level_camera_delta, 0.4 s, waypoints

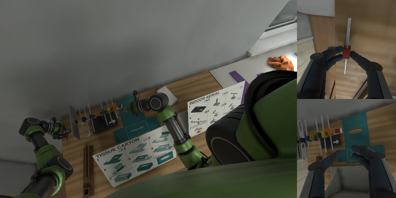R -98 698 335, -35 88 32, 91 25 32, 24, tips 0 -21 145, 12 20 146, -12 20 146. L -561 906 245, -8 100 -3, 92 9 38, 14, tips 0 16 145, 12 -16 146, -12 -15 146. Base. Camera 1708, 0 87 50, 100 0 0

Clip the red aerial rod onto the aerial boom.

R500500500500500500501t500500500i500500500m500500500 L501489500500500500486t500493498i500505498m500506498
